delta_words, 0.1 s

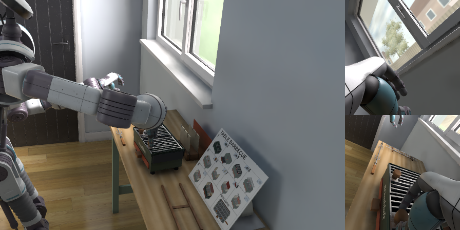R -44 892 1557, 0 100 1, 3 -1 100, 11, tips 17 36 153, 27 80 154, 9 55 87. L -291 869 2216, 39 69 61, -36 73 -59, 24, tips 22 -36 153, 30 -80 155, 6 -81 155. Base. Camera 1053, 3 43 90, 100 -7 0

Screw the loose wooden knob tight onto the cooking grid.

R left 1 near 1 tipaway 0 close 11t505500500i496501500m500500500 L up 1t500500500i500499500 B500500500
